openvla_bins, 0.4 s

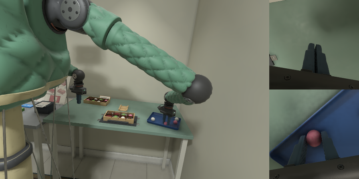R 243 259 1129, -9 96 25, -65 -25 71, 30. L -431 97 1128, -9 96 25, -90 -19 40, 2. Base. Camera 541, 9 -96 -26

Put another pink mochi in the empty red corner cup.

128 126 127 128 128 129 64 128 128 128 128 128 128 14 128 128 128
